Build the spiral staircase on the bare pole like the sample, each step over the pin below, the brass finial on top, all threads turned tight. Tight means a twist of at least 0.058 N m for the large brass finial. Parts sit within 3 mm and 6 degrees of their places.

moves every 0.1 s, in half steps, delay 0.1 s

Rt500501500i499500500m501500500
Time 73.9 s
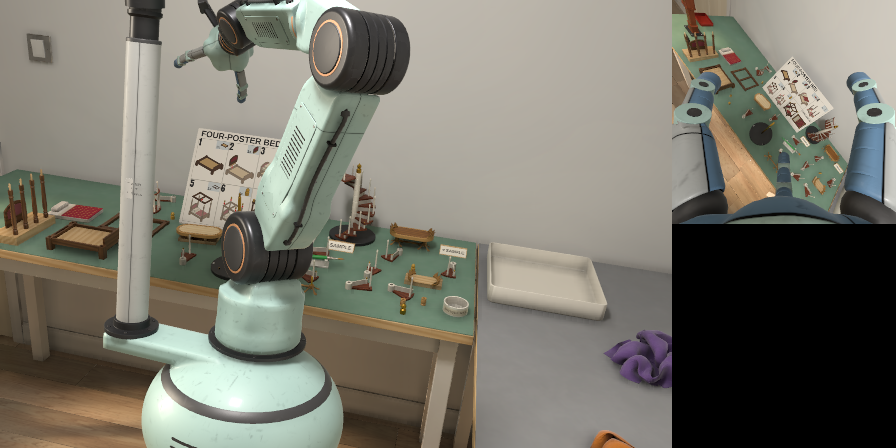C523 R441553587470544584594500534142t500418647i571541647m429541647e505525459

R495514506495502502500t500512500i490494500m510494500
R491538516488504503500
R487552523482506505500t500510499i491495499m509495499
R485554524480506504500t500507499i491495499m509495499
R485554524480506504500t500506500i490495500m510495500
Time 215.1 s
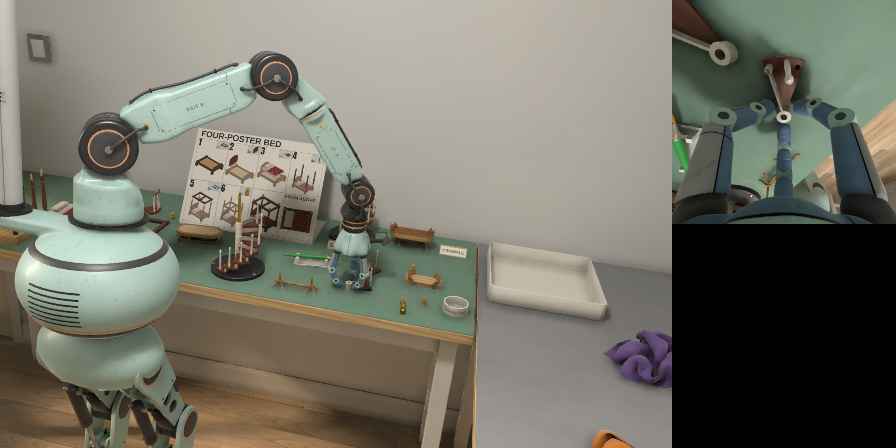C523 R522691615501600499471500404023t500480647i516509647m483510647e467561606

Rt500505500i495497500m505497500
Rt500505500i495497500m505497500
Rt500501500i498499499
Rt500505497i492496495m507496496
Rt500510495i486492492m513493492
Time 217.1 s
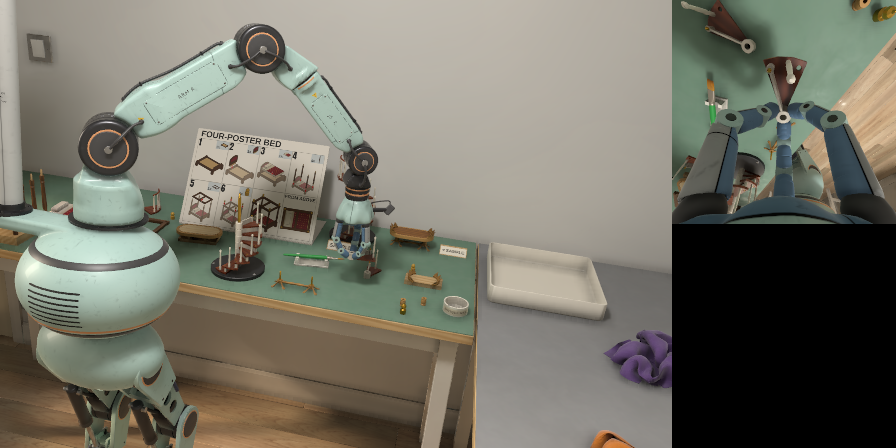C523 R521669615503600500473501404012t500485646i511507646m488507646e456543604

R407444513506466483500
R404444514506466483500
R407444513503468484500
R408444513502468486500
R408446515500466489500
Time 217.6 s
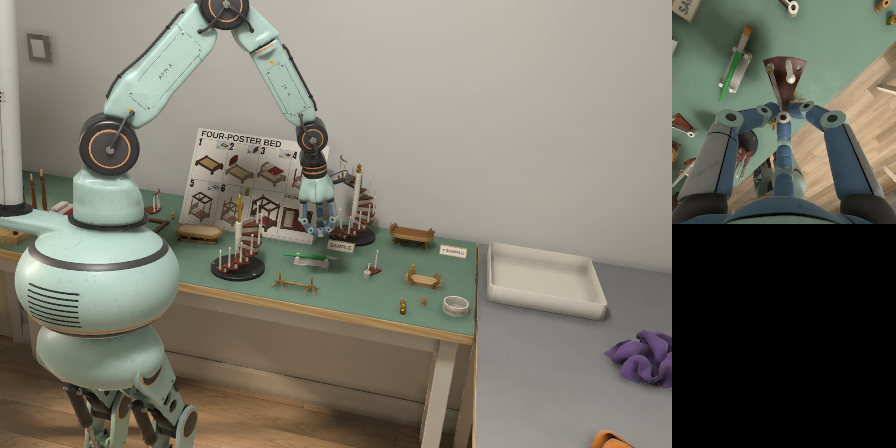C523 R496653619519598508504507400012t500485646i511507646m488507646e431520602

R408446513498466490500
R408446513494468493500
R408444515493468497500
R410446514493468501500i485489491m514490491
R410446514490468507500
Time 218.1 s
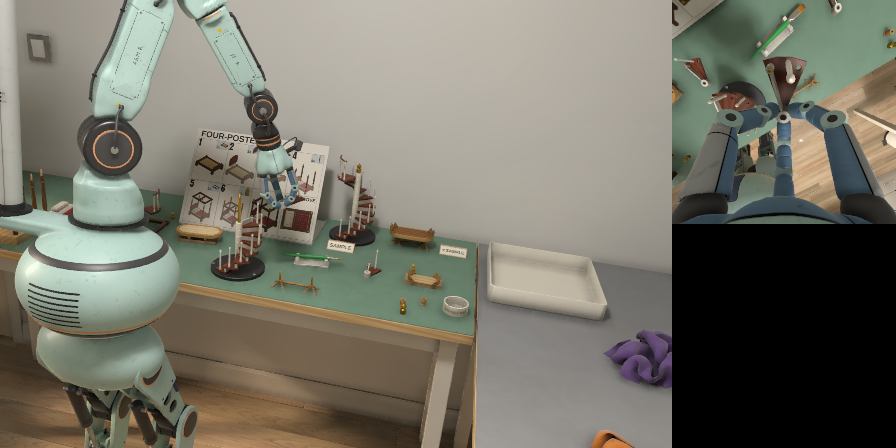C523 R471638623524597511535502406012t500485646i511507646m488507646e404508596

R410444514488468512500
R412444515487468518500
R411446517486466522500
R411458517487466525500
R426504513488472521500
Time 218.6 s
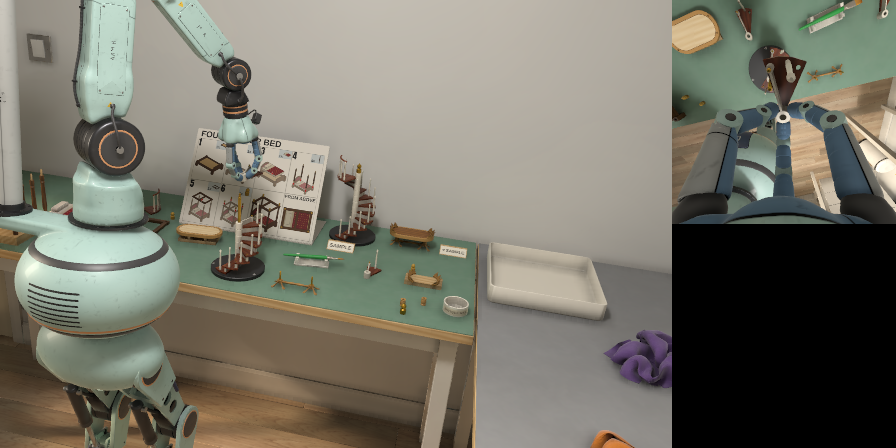C523 R445624628509599505563499422012t500485646i511506647m488506646e385505586

R448548509493480516500
R473544507
R492516503
hold
R500500500500500500500
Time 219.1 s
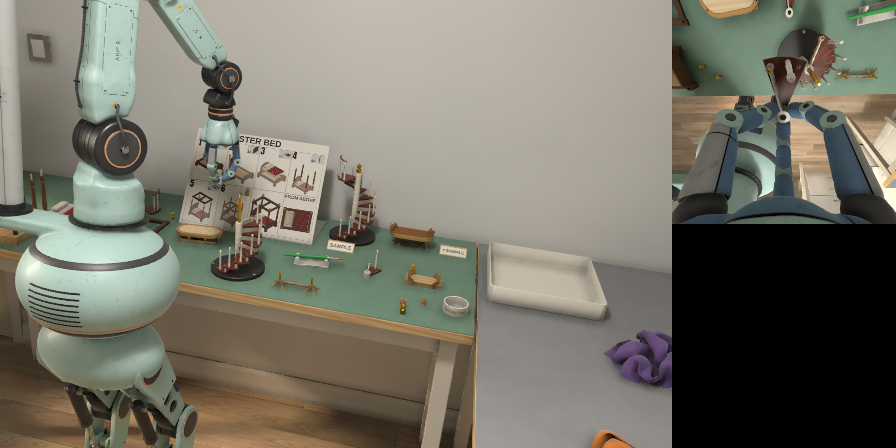C523 R435630629499600501572502430012t500485646i511506647m488506646e389505589

hold
R504500502
R516504503
R530510507501500498500
R538512508t500513493i486489490m514491491
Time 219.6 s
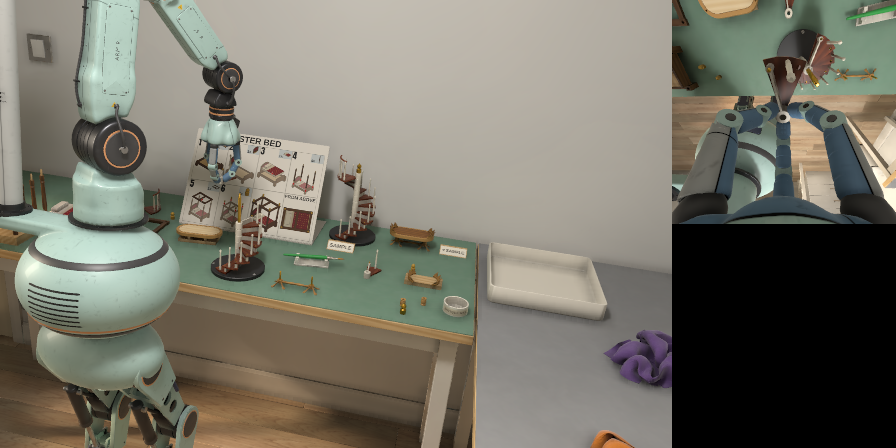C523 R438631630499600501572501430012t500485646i511506647m488506646e392506592

R538512508501500498500
R536512508501500498500
R535510509502500496500
R525514507
R514518502
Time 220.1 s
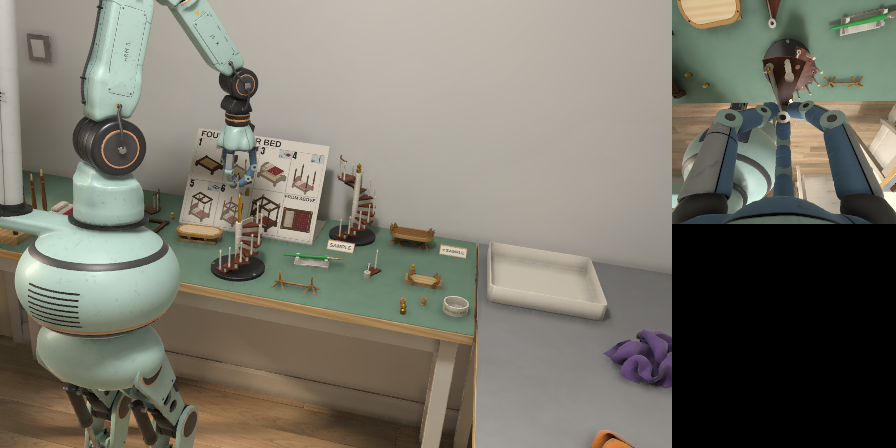C523 R448634632501600502572501430012t500485646i511506646m488506646e400508597

R506518501
R500516500
R498516499
R500516500
R500522500
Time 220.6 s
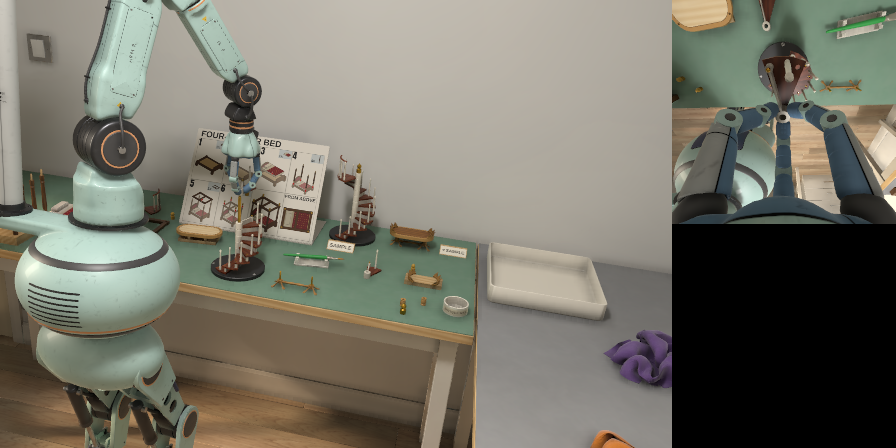C523 R449639632501600502572501430012t500485646i511506646m488506646e403509600

R500528500
R500538500
R500546500
R500548500
R500544500
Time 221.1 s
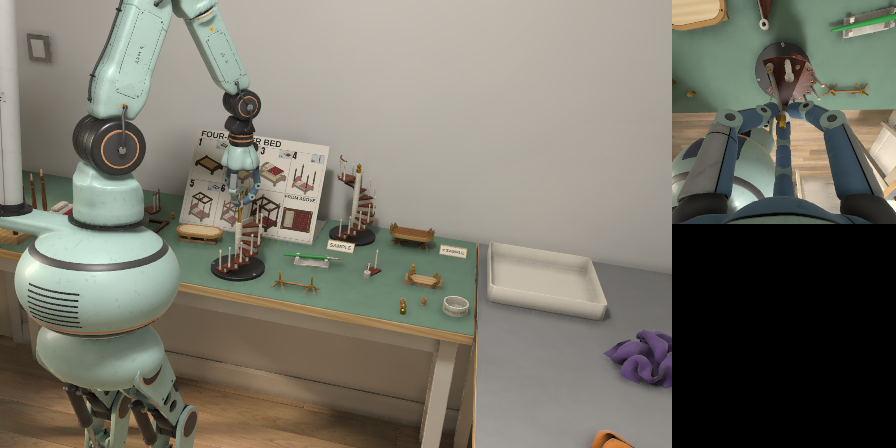C523 R449649632501600502572501430012t500485646i511506646m488506646e411513606

R500528500
hold
Ri487489491
hold
Rt500512494i488490492m512492493
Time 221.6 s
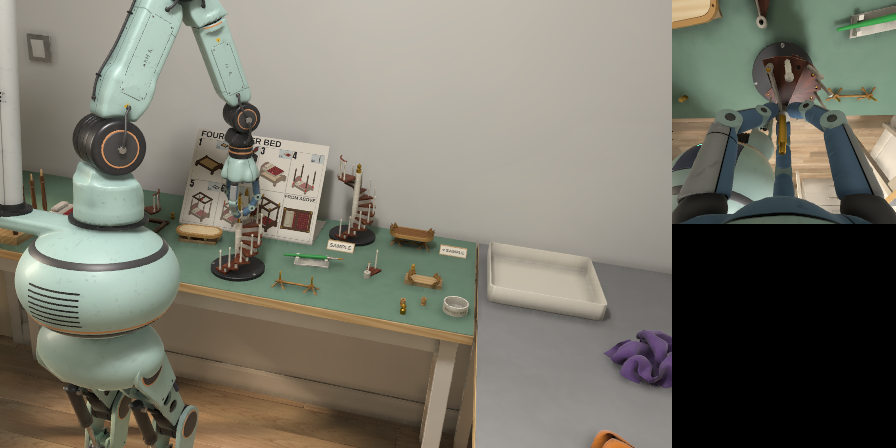C523 R449654632501600502572501430012t500485646i512505646m488506646e414514608

R502506501t500510495i491491494m509494495
R502512501t500509496i493493495m507495496
R502510501t500508496i494494496m506496497
R499508502t500508497i494495497m505496497
R500508500t500507497i495495497m505497497
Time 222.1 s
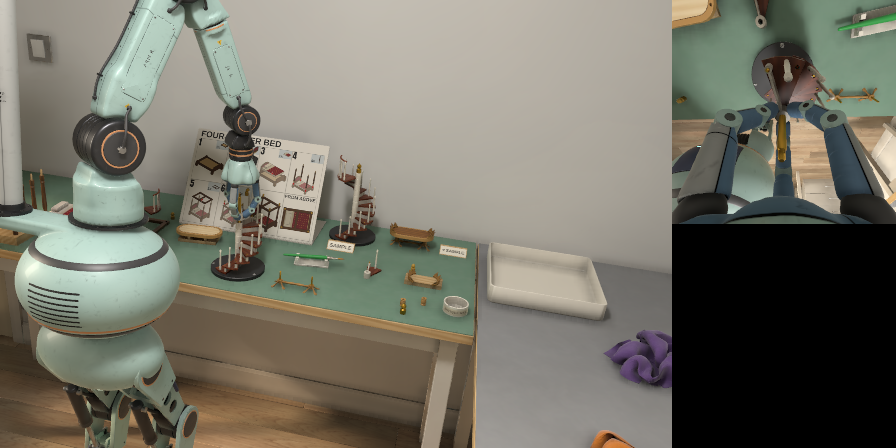C523 R449655632501600502572501430013t500484646i512505646m487506646e415515610

R500506500
R500504500t500506497i495495497m504497498
hold
Ri496496497
hold
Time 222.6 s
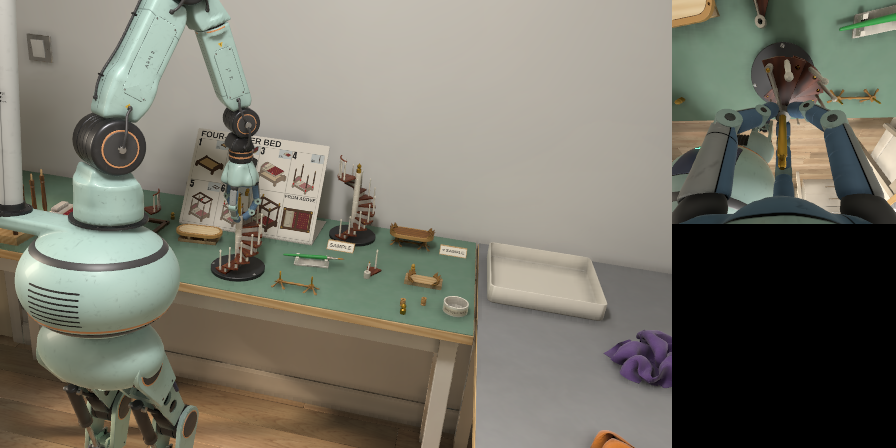C523 R449657632501600502572501430013t500484646i512506647m487506646e416516610

R500500500500498500500i496496498
R502500501500490500500
R502500501500484500500t500504499i497497499m503498499
R500500500500488500500t500501499i499499499m501499499
Rt500499500i501500500m499501500
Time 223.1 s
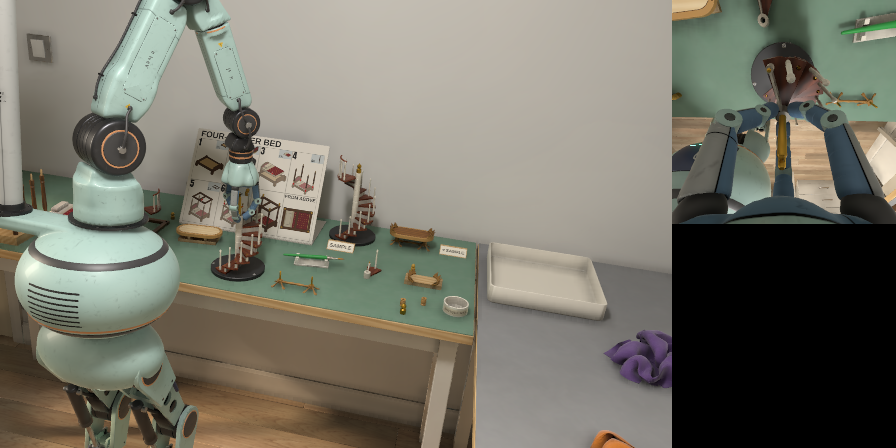C523 R449657632501600502577500436014t500484647i512506647m487507647e416516610

Rt500497500i503501500m497502500
Rt500497500i503502500
hold
Ri503502500m498501500
Rm499501500
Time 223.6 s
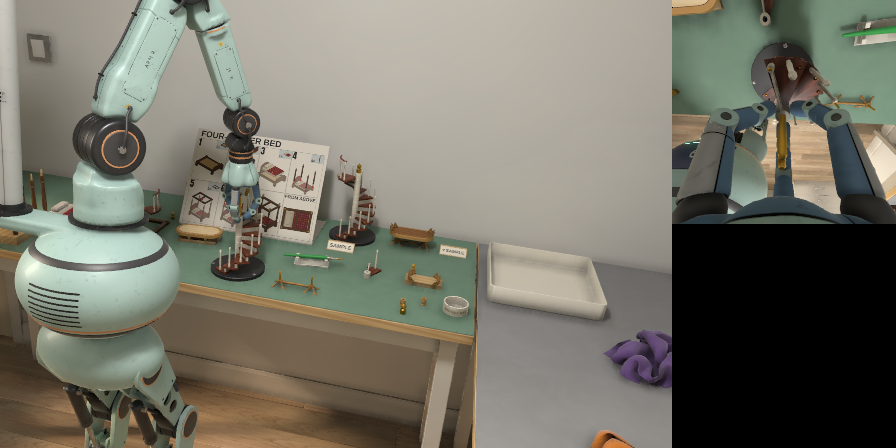C523 R449657632501600502577500437022t500480646i516509647m483509647e416516610

R500498500m499501500
R500486500
R500470500t500499500i501501500m499502500
R500456500
R500446500t500496500i503502500m497502500
R501440498
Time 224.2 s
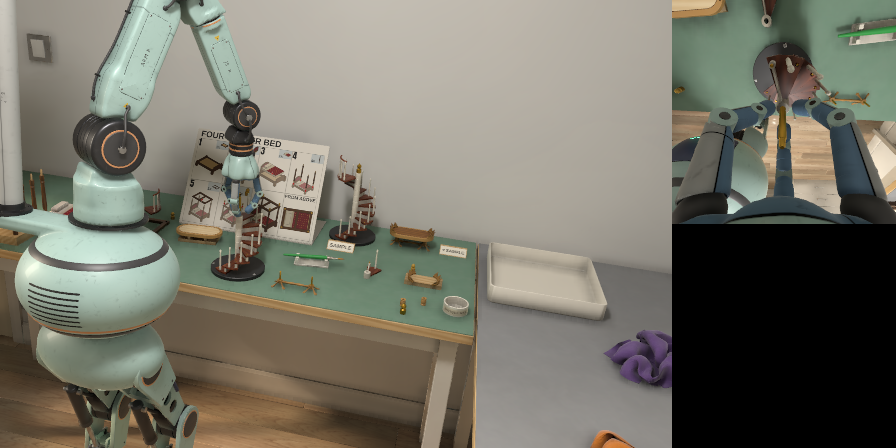C523 R449649632501600502577501437025t500479646i518510647m482511647e409512605

R499434502
R496428523496508498500
R492430547489514495500
R490458575484522493500
R489492594482528492500
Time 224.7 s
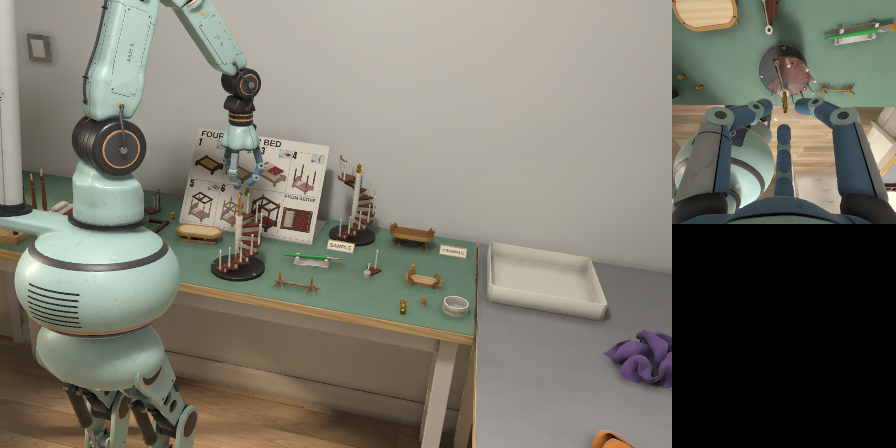C523 R448631639504600497572495431031t500476646i520511647m480512647e400508600

R489528594482528492500
R489554578484524491500
R491576555490516493500
R495590531495508496500
R497598512499506497500
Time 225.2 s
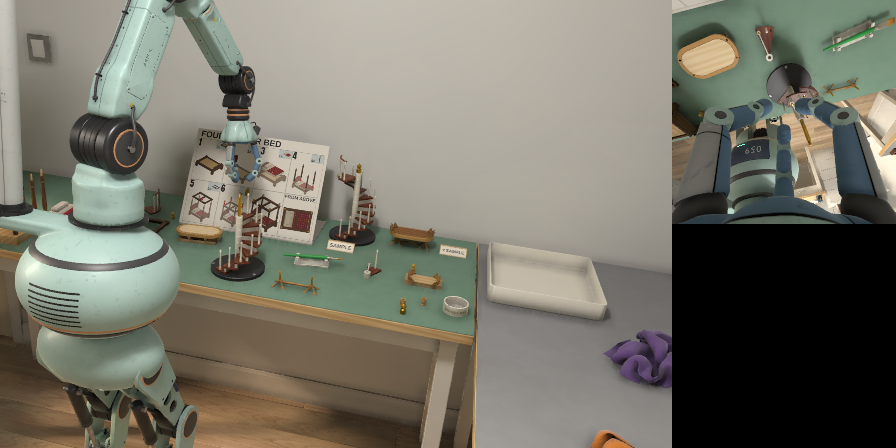C523 R445643659509598481556480420031t500476646i520511647m480512647e409519623

R498604504
R500602500
R500594500
R500558500
R498518499
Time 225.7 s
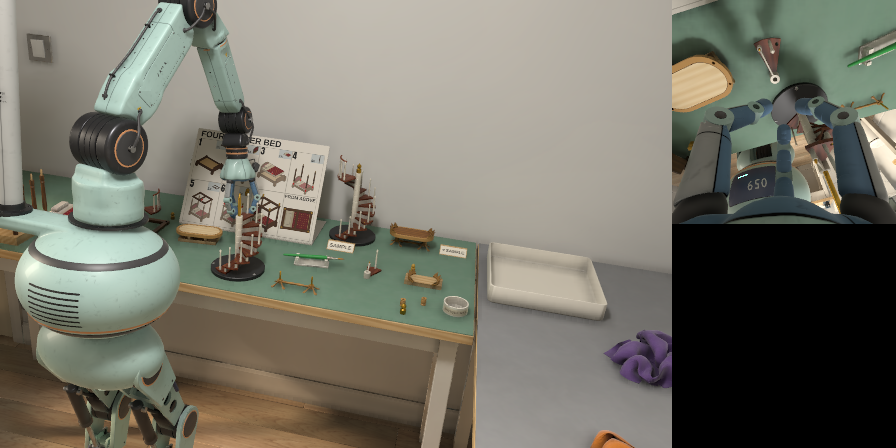C523 R445670660509598480554479419031t500476646i520511647m480512647e417533637

hold
hold
R501524498501498498500
R501548498
R500558500501498498500
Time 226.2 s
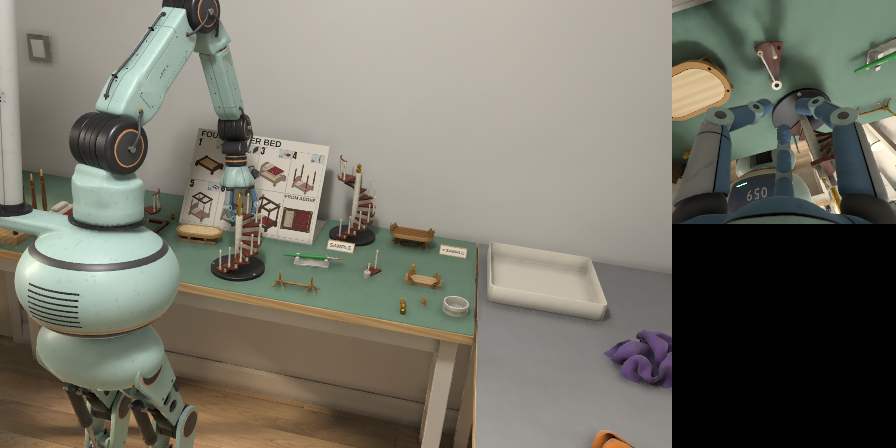C523 R445674659510598481555479419031t500476646i520511647m480512647e418536640

R500558500
R500552500
R500542500
R500534500
R500526500
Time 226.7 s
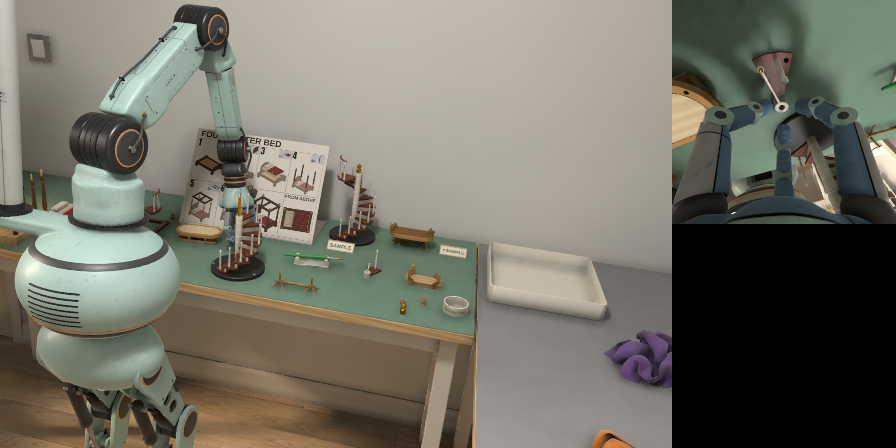C523 R445688659511598482555479419031t500476646i520511647m480512647e422546647

R500514500
hold
hold
Rt500505500i495497500m504498500
hold
Rt500505500i495497500m504498500
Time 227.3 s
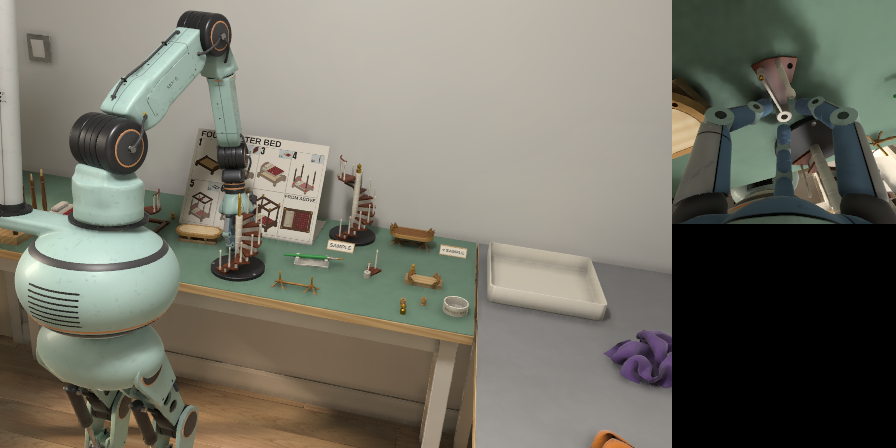C523 R445691660511598482555479419027t500479647i518510647m481511647e422547648

Rt500505500i494497500m504497500
Rt500505500i495497500m504497500
Rt500505500i494497499m505497500
Rt500499500i498499499m503499500
Rt500504498i492496496m507497497
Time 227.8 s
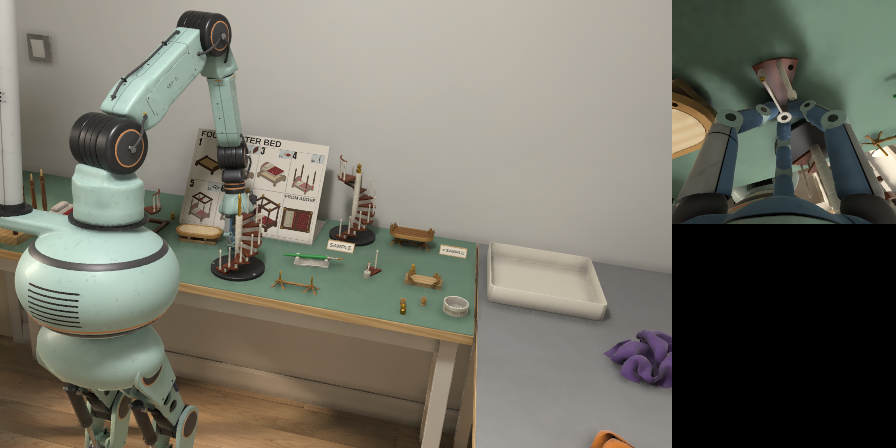C523 R445691660511598482555479419015t500485647i513507648m486508647e422547648

Rt500510495i486492492m512493492
Rt500514493i482490489m516491489
R500498500
R500486500t500512494m515492491
R500470500
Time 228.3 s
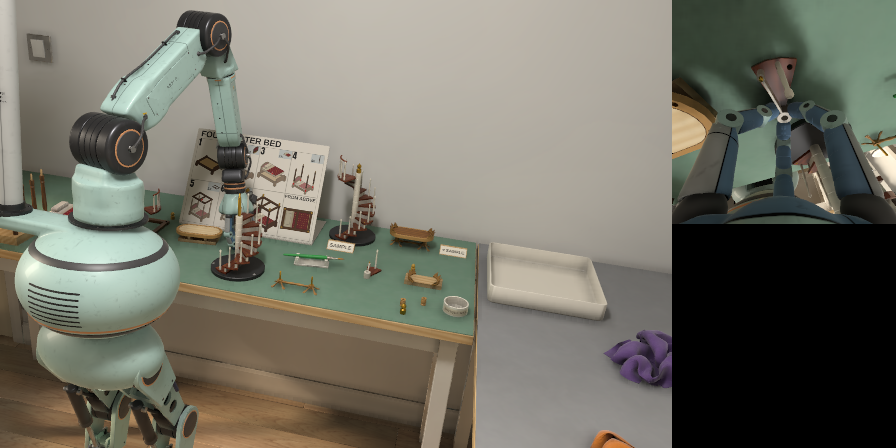C523 R445690660511598482555479419012t500486646i512506647m487507646e422546647

R501448498
R499430497
R498422499
R499426502
R500456500
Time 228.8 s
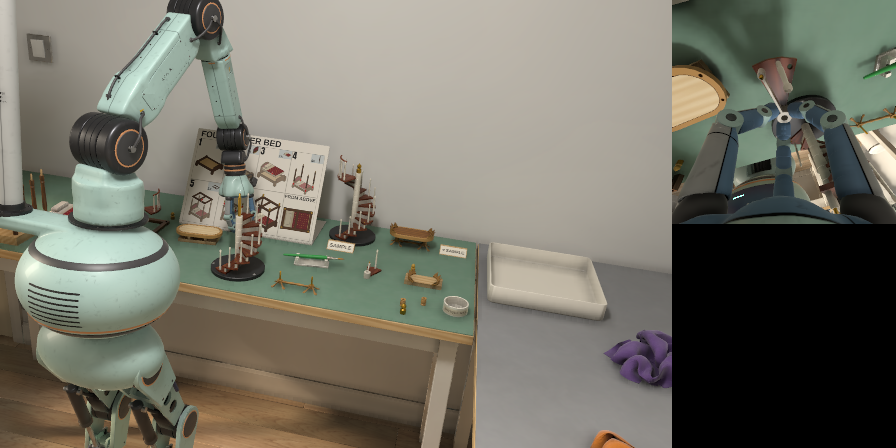C523 R445673659511598482555479419012t500486646i512506647m487507646e417533637

R500484500
hold
hold
R502460501
R502418501
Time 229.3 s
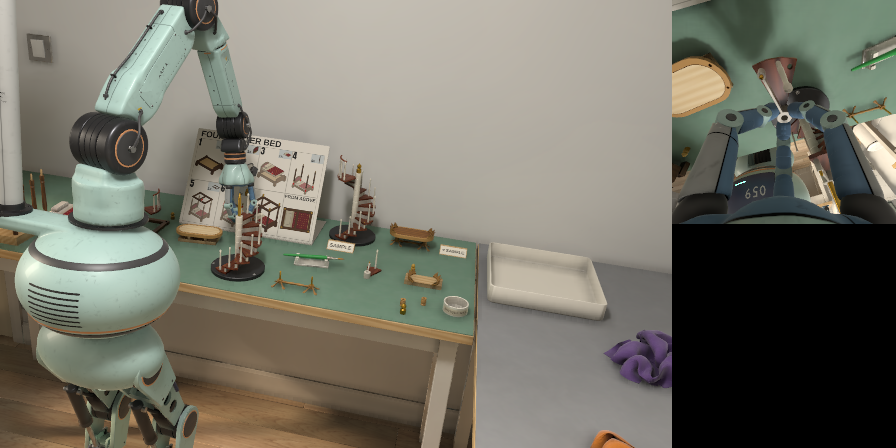C523 R445669659511598482555479419012t500486646i512506647m487507646e415529634

R501400498
R502402496500498500500
R508404486501492503500
R514412473501484503500i483489489m514493492
R525424454503472503500
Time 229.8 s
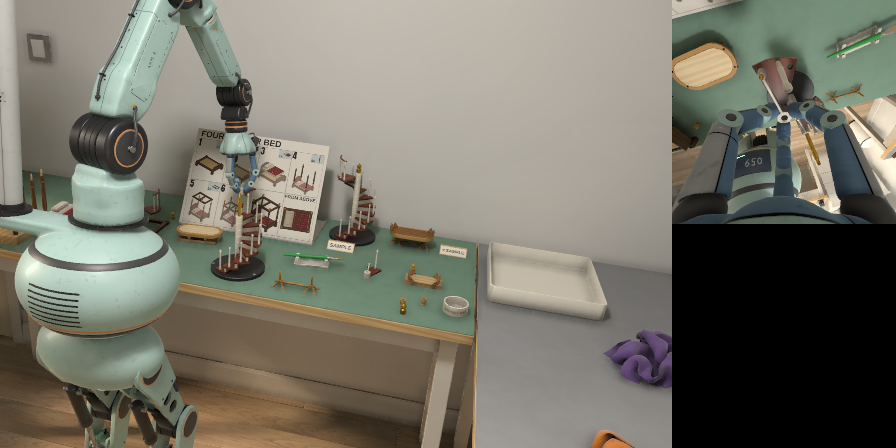C523 R446642657511598484559480422012t500486646i512506647m487507646e406515617

R535440437503460503500
R544462426504454502500
R548478418504448502500
R547490416504446502500
R544496421504450500500
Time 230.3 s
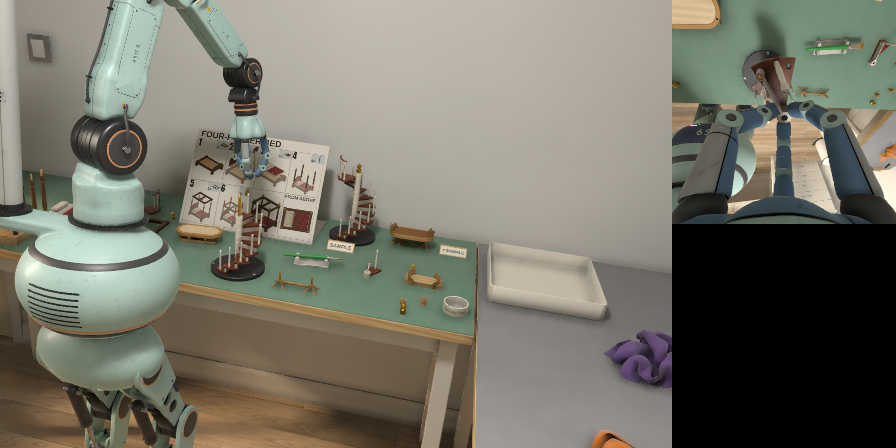C523 R457630638514599493586485451012t500486646i512506647m488507646e401508600

R529498451503468499500
R509500484
hold
R499500502498500499500
R500500500
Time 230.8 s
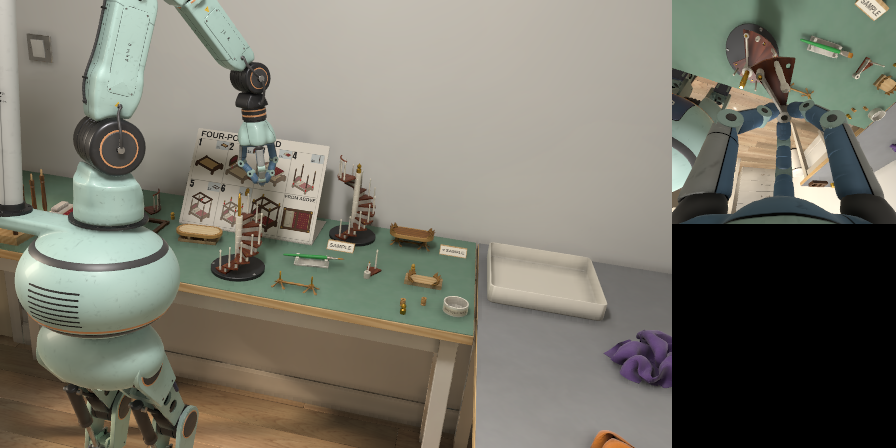C523 R462630630515599497594485468012t500486646i512506647m488507646e400508597

R497502501
R485506504500502500500
R470510504500504500500
R463512505500504500500
R462512507500504500500
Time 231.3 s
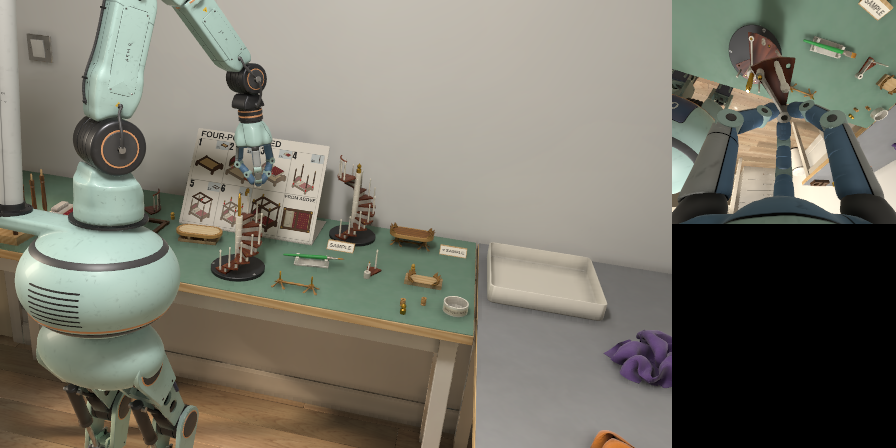C523 R457631631515599497593485467012t500486646i512506647m488507646e398507597

R464512508500504500500
R464514506500504500500
R474516504
R484516502
R493516501
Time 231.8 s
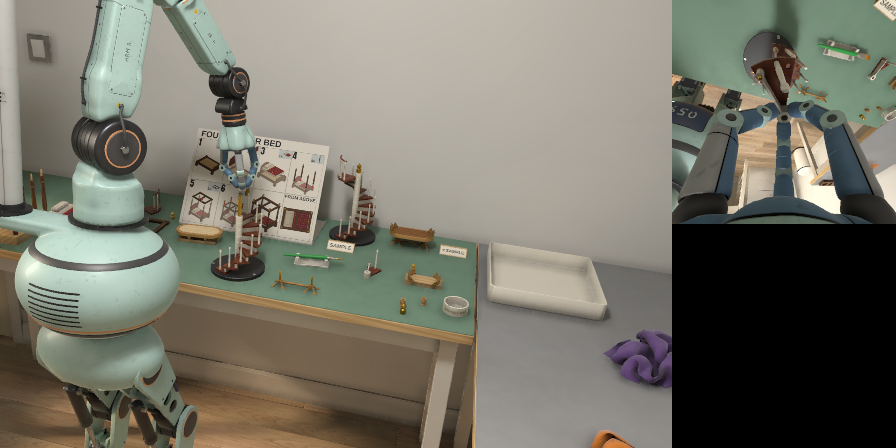C523 R449635632515599496592484464012t500486646i512506647m488507646e397507597

R497518501
R500516500
R501516498
R501518498
R500522500
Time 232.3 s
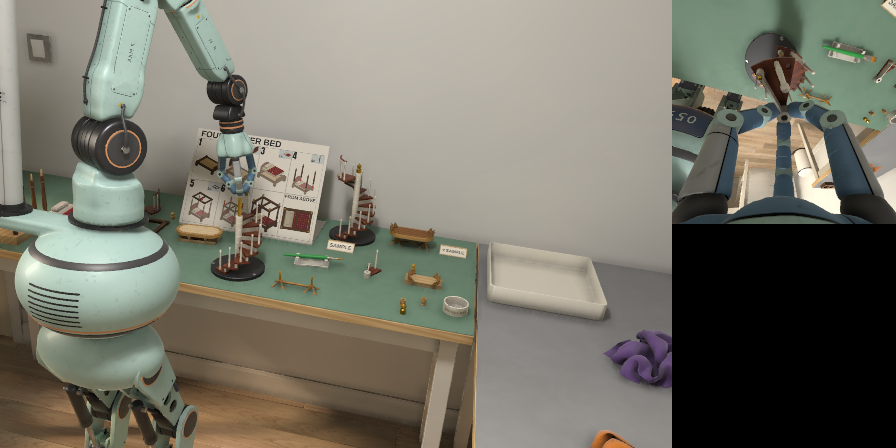C523 R448640632515599496592485464012t500486646i512506647m488507646e400508600

R502526501503500503500t501512494i482491489m513494493
R503530499503500508500
R503532499503500517500
R503532499505500524500
R503520499
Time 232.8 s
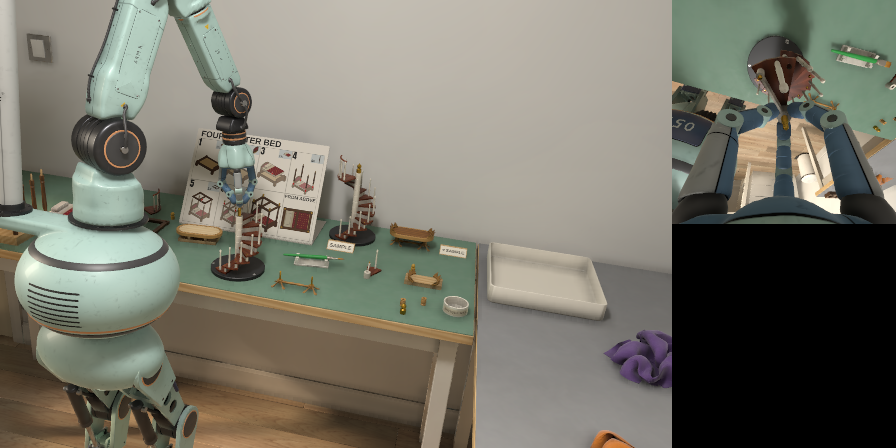C523 R448648632506600499593494464012t500486646i512506647m488507646e409512606

R500506500502500505500
hold
hold
R500508500500504500500t501511494i484491490m512494494
R500514500t501509496i487493493m509496496
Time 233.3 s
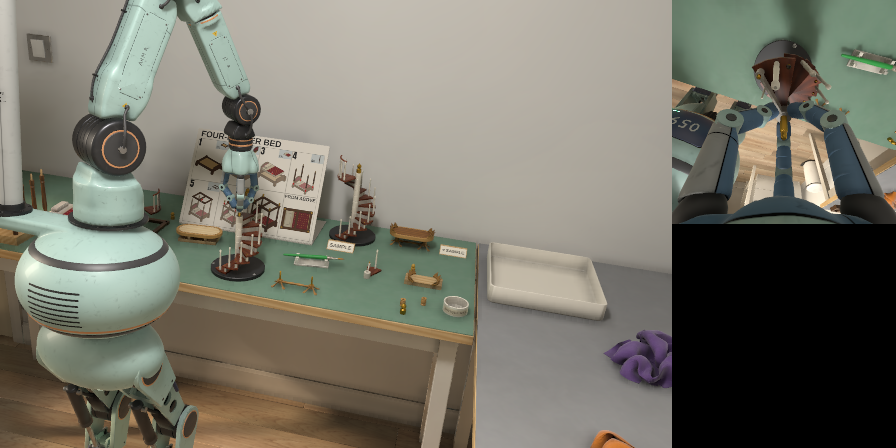C523 R449649632501600500593499463012t500486646i511506646m487507646e411513607

R500514500500502500500t501508496i489494494m507497497
R500510500500502500500t501507497i490495495m506498498
R500508500t501506497i491495495m505498498
R500506500m504498498
R501504498i492496496m504498499
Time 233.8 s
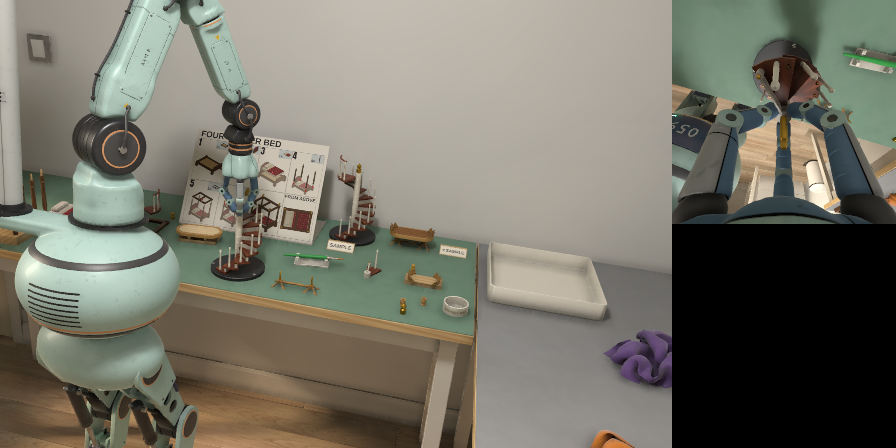C523 R449652632502600500592499461013t500485646i512506646m487507646e413514608

Rt501505498m504499499
hold
R500502500i493496497
Rt500504498i495497498m503499499
Rt500501499i498499499m501500499
Rt500499500i501500500m499501500
Rt500497500i503502500m497502500
Rt500496500i503502500m497502500
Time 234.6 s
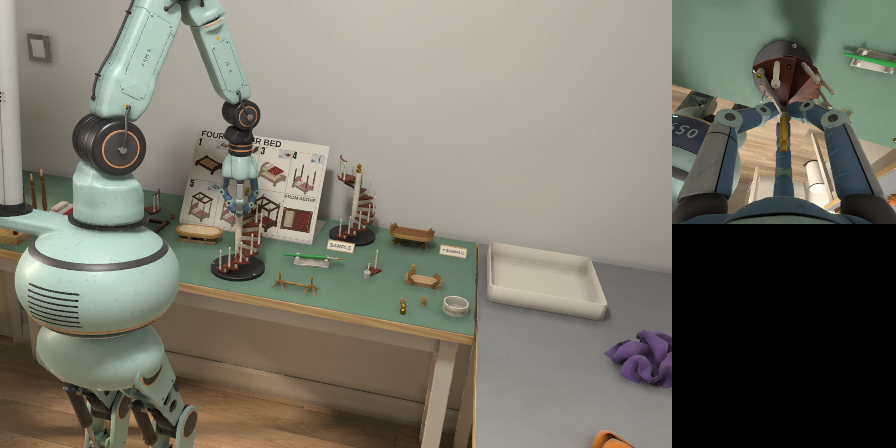C523 R449653632501600500592499461016t500484646i513507647m485508646e413514609

hold
Ri503502500
hold
R500498500
R500486500
R500470500t500499500i501501500m499501500
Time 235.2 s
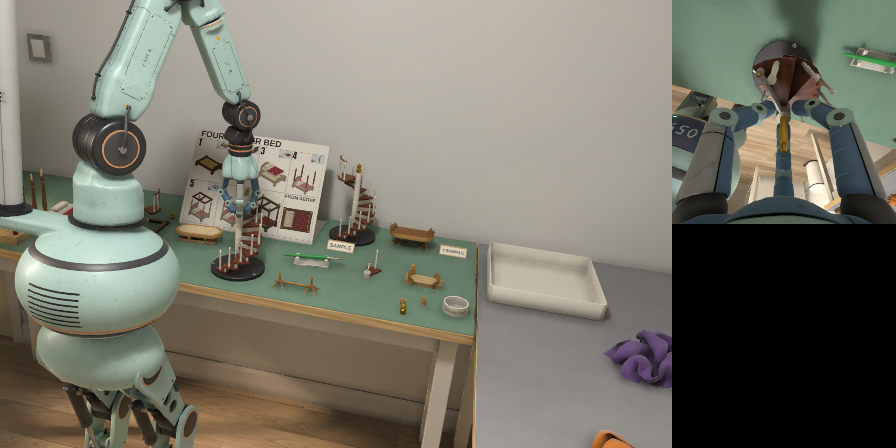C523 R449652632501600500592499461023t500480646i517509647m483509646e412514608

R500456500
R498448499t500496500i503502500m497502500
R498438499t500497500
R500438500
R500460500m499501500
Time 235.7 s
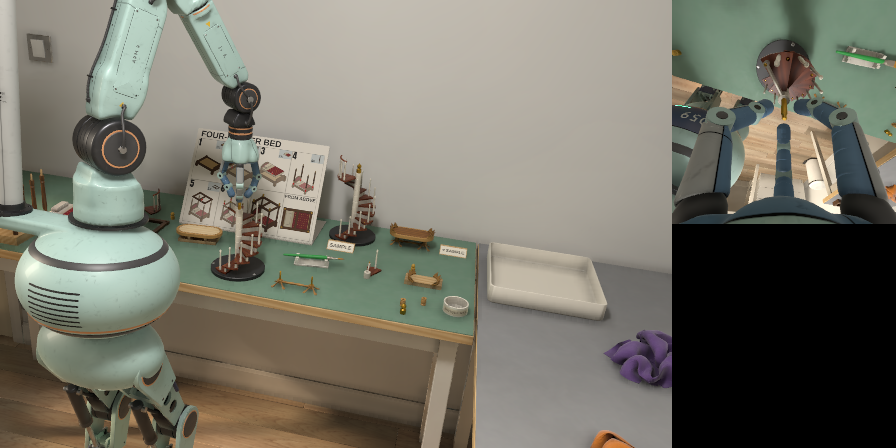C523 R448638632502600500592498461030t500477646i520511647m480511646e401508599

hold
hold
hold
R514458502502494496500
R532422501503484493500
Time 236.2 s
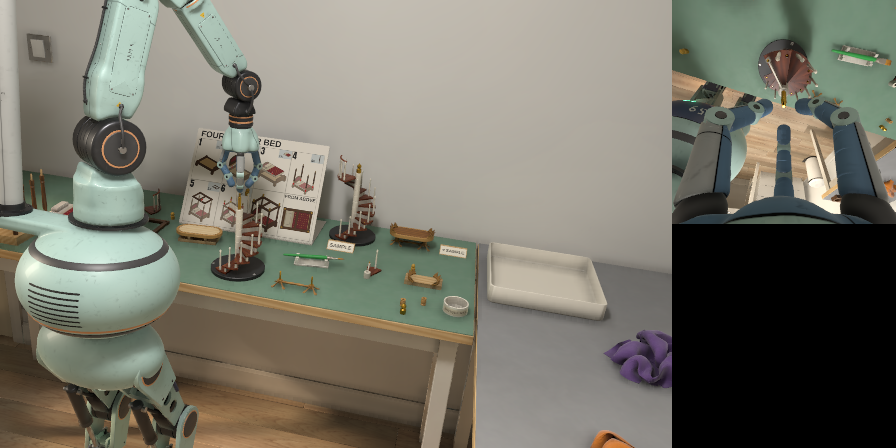C523 R449634632502600500592498462031t500477646i520511647m480512646e398507596

R561446501507470485500
R589496503508458477500
R599532505505456474500
R599550505504454471500
R596556502503454475500
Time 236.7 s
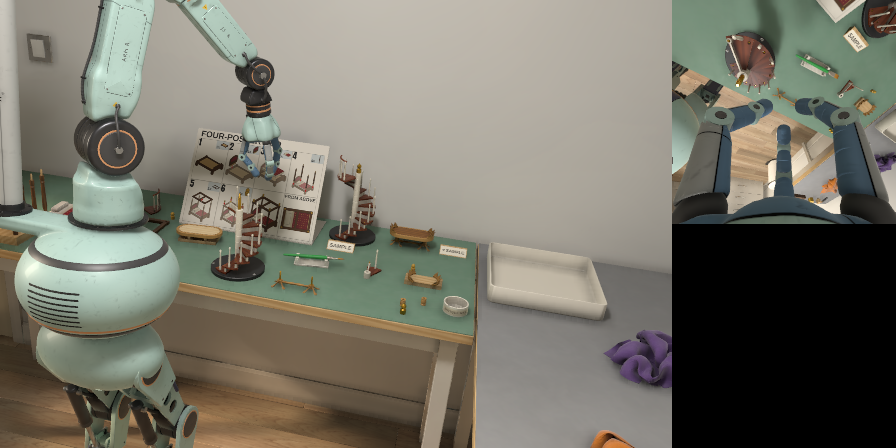C523 R469629633518598509598483493031t500477646i520511647m480512646e404509598

R594558501498454479500
R594558501493456486500
R597562500489454491500
R597562500486454496500
R597562500485452500500
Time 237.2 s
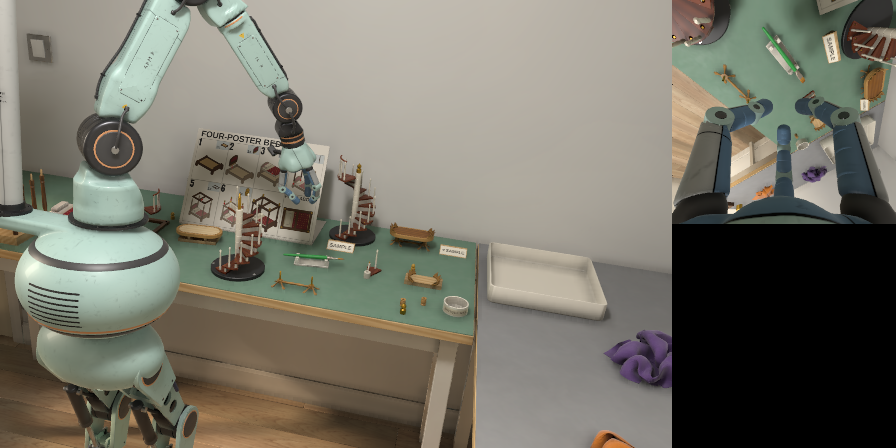C523 R496644633525596513589472536031t500477646i520511647m480512646e429520606

R594562501483452503500
R595564499483450508500
R593562498483450512500
R594560496484452515500
R596562497483450519500
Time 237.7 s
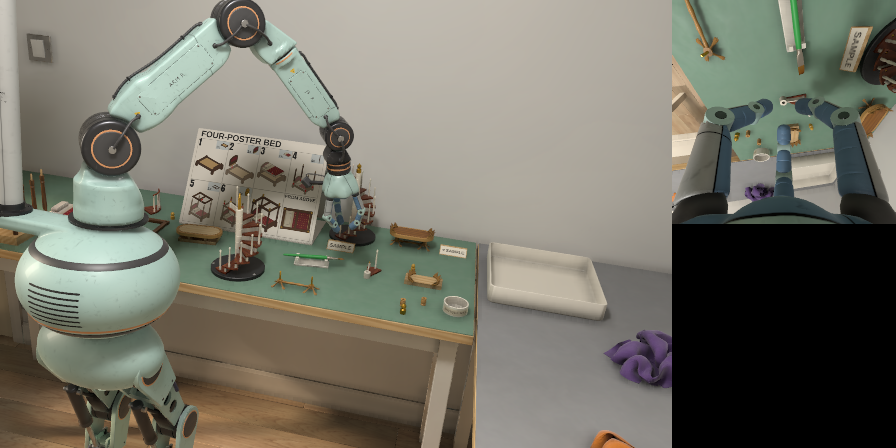C523 R521661632512599507564487576031t500477646i520511647m480512646e455544610

R587558497485454518500
R553536500493472510500
R518510499
hold
R499498502
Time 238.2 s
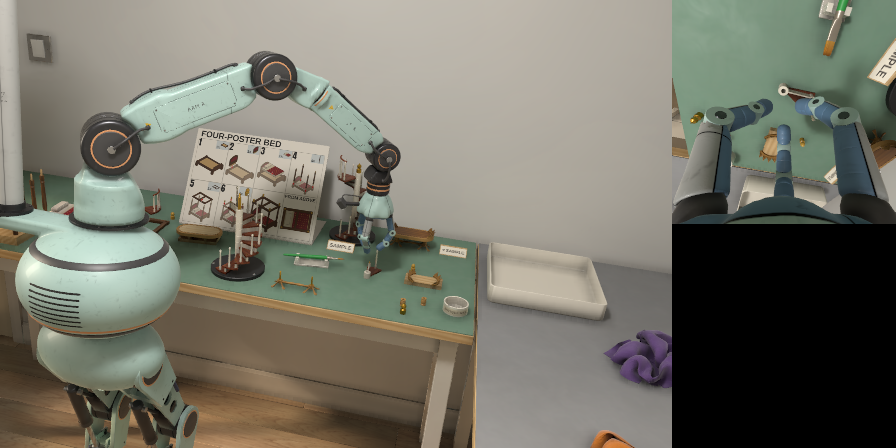C523 R535671631500600500542500591031t500477646i520511647m480512646e465562611

R501504503500500500500
R502524501
R501544498
R501556498501502498500
R500556500
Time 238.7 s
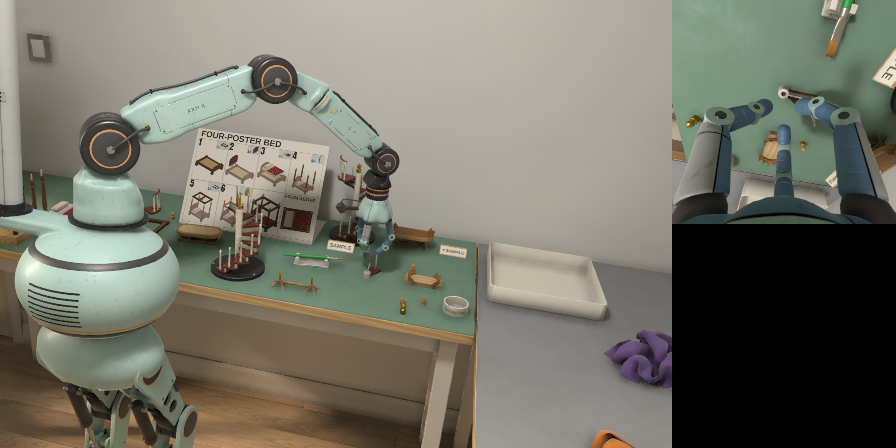C523 R536677631500600500542500591031t500477646i520511647m480512646e467567611

R500550500
R500542500
R500532500
R500526500
R500514500
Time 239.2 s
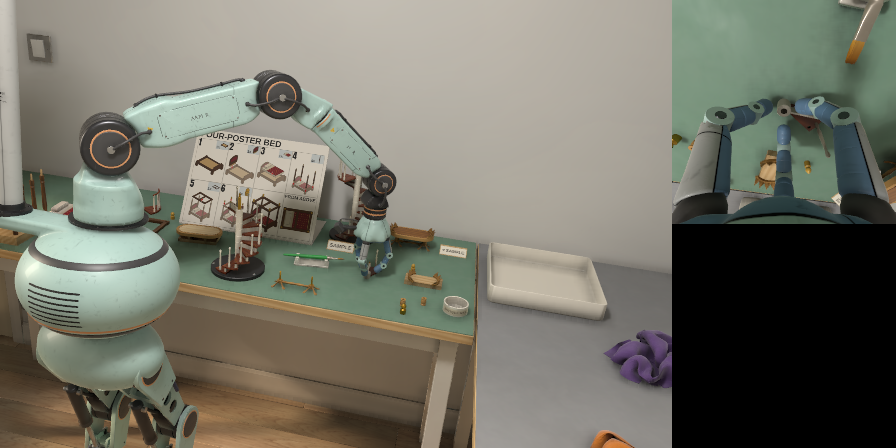C523 R536689631500600500543500590031t500477646i520511647m480512646e469574612

hold
hold
Rt500505500i495498500m504498500
hold
Rt500505500i495497500m504498500
Rt500505500i495497500m504498500
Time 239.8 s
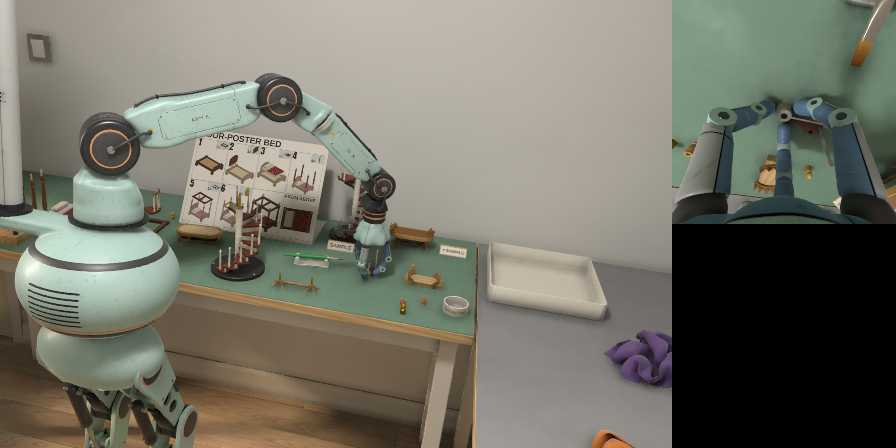C523 R536690631501600500543499590023t500481646i517510647m483510647e469574612

Rt500505500i495497500m504498500
Rt500505500i495497500m504497500
Rt500505500i495497500m504497500
Rt500502499i495497498m504498498
Rt500507496i489494493m510494494
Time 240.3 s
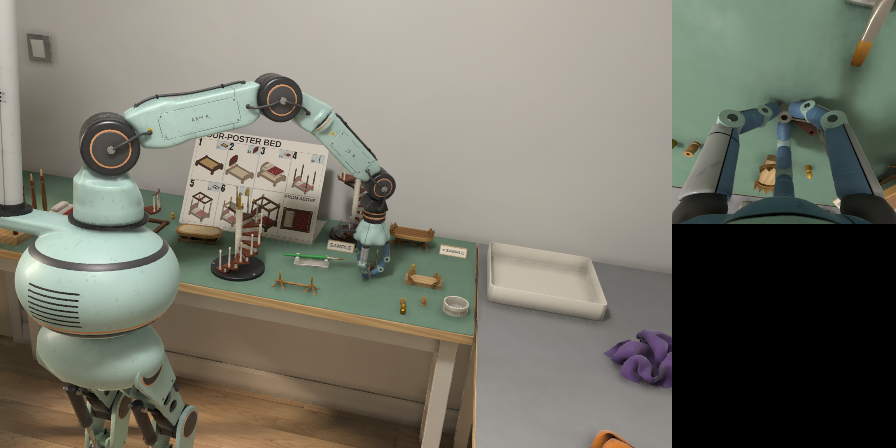C523 R536690631501600500543499590014t500486647i512507648m486508648e469574612

Rt500512493i484491489m516491490
R500498500i484491489m516491490
R500486500m516491490
R500470500i485493491
R500446500
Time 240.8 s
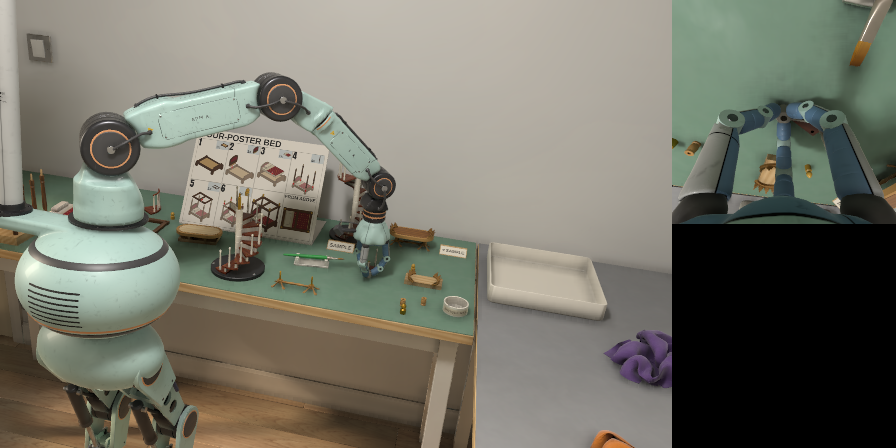C523 R536688631501600500543499590011t500487646i511505646m487507646e469572612

R500428500
R500420500
R500424500
R502452501
R500486500
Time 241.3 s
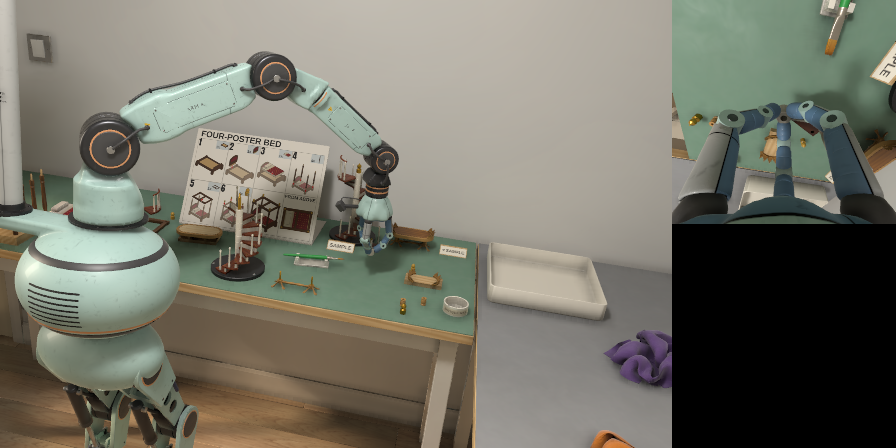C523 R536669631501600501543499590011t500487646i511506646m487507646e465560610

hold
hold
R460478502504484491500
R420454503509470480500
R402440504508464477500
